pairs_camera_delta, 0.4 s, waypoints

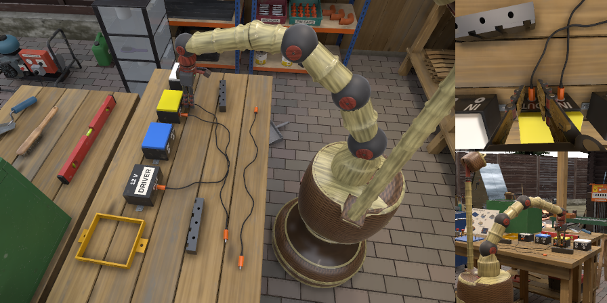R -166 -225 1243, -5 59 80, -12 80 -59, 29. Base. Camera 1776, -2 -60 -80

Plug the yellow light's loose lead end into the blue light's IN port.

position x=+5 y=-17 z=-47 rotation rx=+1.8 ry=-0.5 rz=+7.7 | base forward=+0 left=+0 turn_left=+0.0
